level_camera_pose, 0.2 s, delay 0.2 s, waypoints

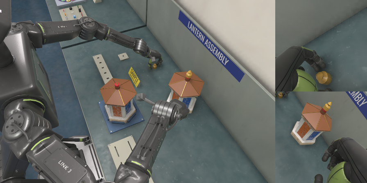R 129 721 415, 0 100 0, 60 0 80, 17, tips 17 24 106, 17 69 108, 6 43 74, -10 40 66, -21 39 59. L 106 954 931, 0 100 0, -82 0 -57, 44, tips 15 -17 125, 24 -76 125, 6 -76 125, -10 -40 66, -21 -39 59. Base. Camera 1731, 0 80 61, 100 0 0
R532680354500600500560500580017t500500500i500500500m500500500r500500500l500500500 L526738483500600500418500443044t500500500i500500500m500500500r500500500l500500500 B500500500

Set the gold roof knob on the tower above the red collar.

Rt499499500 L526739483500600500417500444034t500494500i500505500m500505500
